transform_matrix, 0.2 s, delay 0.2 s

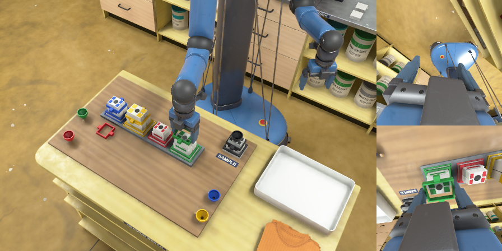R 433 -391 125, -1 0 -100, -75 -66 0, 69. L 330 171 107, 0 0 -100, -19 -98 0, 94. Base. Camera 1173 -580 1188, -58 16 -80, 27 96 0
right matrix: 0.664 -0.748 -0.007 0.433 -0.748 -0.664 0.002 -0.391 -0.006 0.004 -1.000 0.125; gripper: 0.069
left matrix: 0.981 -0.192 0.002 0.330 -0.192 -0.981 0.002 0.171 0.002 -0.002 -1.000 0.107; gripper: 0.094
base: 0.000 0.000 0.000

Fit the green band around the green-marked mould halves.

right matrix: 0.664 -0.748 0.002 0.433 -0.748 -0.664 0.000 -0.390 0.001 -0.001 -1.000 0.120; gripper: 0.059
left matrix: 0.981 -0.192 0.002 0.330 -0.192 -0.981 0.002 0.172 0.002 -0.002 -1.000 0.107
